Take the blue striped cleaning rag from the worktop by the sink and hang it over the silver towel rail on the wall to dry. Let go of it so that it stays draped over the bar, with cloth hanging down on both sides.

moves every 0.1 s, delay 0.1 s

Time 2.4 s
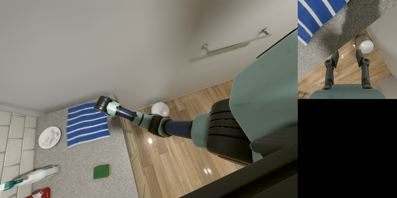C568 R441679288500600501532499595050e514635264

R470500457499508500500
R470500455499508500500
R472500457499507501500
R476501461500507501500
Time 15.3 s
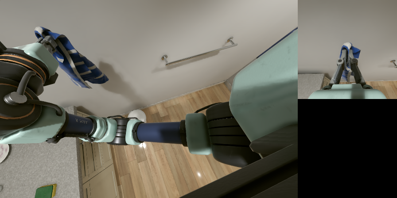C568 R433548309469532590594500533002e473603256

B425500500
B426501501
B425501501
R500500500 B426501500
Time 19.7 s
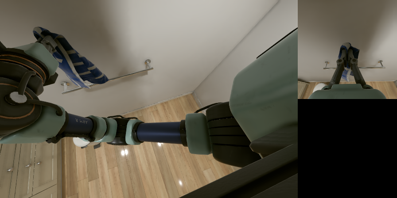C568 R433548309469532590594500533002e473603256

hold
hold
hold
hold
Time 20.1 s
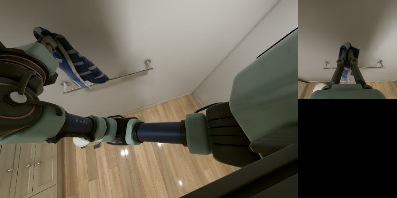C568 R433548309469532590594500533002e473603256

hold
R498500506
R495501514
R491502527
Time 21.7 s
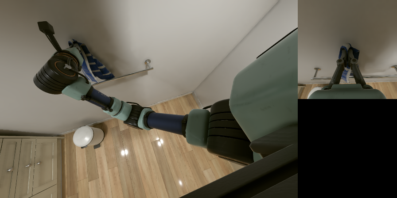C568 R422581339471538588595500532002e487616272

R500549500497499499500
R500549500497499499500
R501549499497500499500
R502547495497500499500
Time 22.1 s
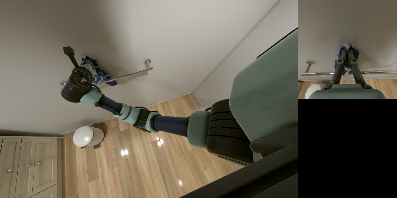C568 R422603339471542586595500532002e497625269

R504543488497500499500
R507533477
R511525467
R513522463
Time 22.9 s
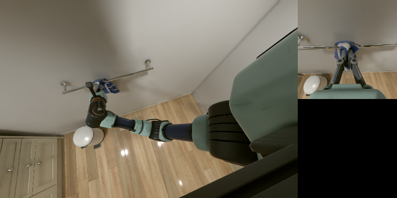C568 R429632318472545585595500532002e515636258

R505541485
R503543491
R501544498
R498544504
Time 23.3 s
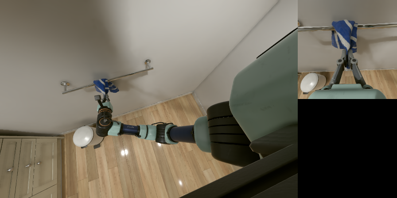C568 R431652312472545585595500531002e523639255

R497543509
R495539514
R494535518
R495526515
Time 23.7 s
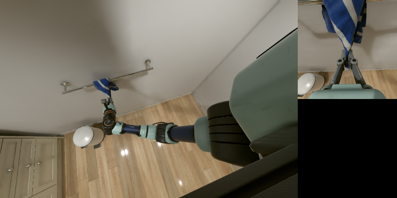C568 R430668315472545585595500531002e522639256

R497516510
R498508505
hold
hold
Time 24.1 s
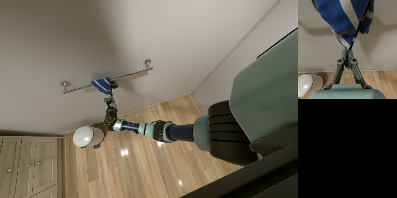C568 R429677320472545585595500532002e519638257

hold
hold
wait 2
R500500500500500500540
R500500500500500500540
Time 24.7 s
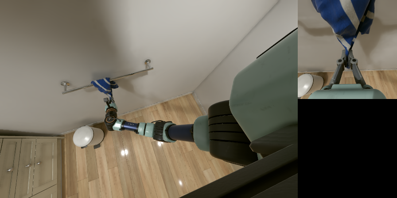C568 R428677320472545585595500532003e519638257

R500500500500500500540
R500499500500500500540
R500499500500500500540
R500500500500500500538
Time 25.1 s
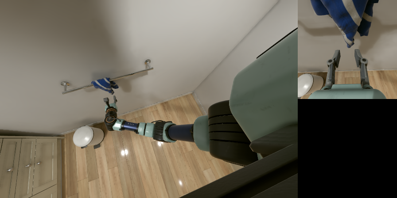C568 R428676320472545585595500532056e519638257

hold
hold
hold
hold
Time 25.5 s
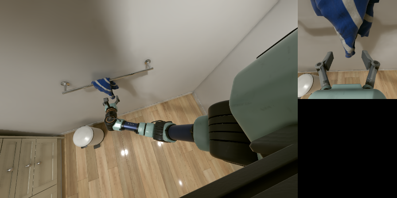C568 R428677320472545585595500532080e519638257

hold
hold
R501500499
R502500495
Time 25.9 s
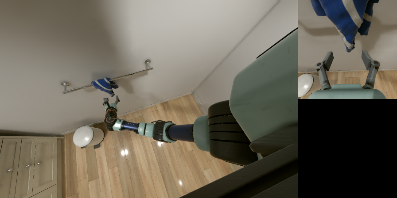C568 R428677320472545585595500532080e519638257

R503500490
R506499481
R510497473
R512497465
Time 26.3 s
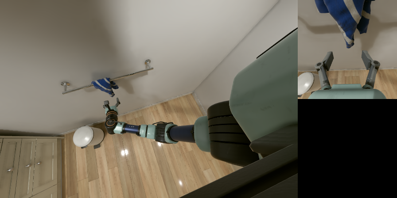C568 R431676314471545585595500532080e522639256

R513497460
R513497462
R512497467
R508498477
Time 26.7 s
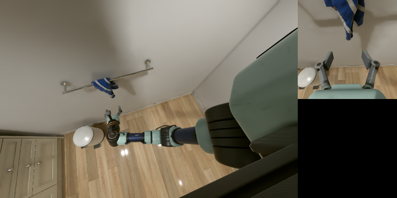C568 R436675297471545584595500532080e528641252

R504499485
R502500493
hold
hold
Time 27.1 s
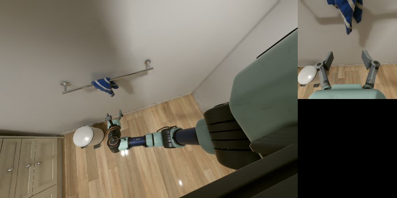C568 R438674291471545585595500532080e531641250

hold
hold
hold
hold
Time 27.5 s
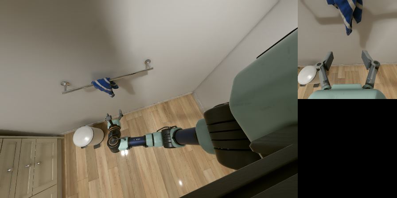C568 R438674292472545585595500532080e530641250

hold
hold
hold
hold
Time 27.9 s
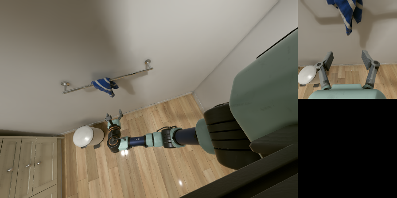C568 R438674292472545585595500532080e530641250

hold
hold
hold
hold
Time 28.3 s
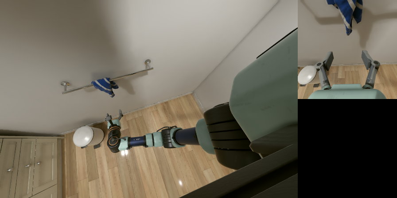C568 R438674292472545585595500532080e530641250

done
